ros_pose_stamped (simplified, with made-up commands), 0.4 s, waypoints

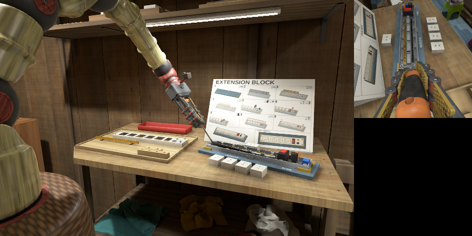R 706 6 915, 2 -67 -75, -100 -3 0, 26. Base. Camera -48 -530 1130, 74 64 -21, 65 -76 -2
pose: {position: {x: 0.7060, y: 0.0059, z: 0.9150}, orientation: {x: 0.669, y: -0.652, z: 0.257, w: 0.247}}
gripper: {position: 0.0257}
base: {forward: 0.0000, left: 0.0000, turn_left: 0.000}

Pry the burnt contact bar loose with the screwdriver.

pose: {position: {x: 0.7158, y: 0.0038, z: 0.9326}, orientation: {x: 0.671, y: -0.652, z: 0.254, w: 0.245}}
gripper: {position: 0.0011}
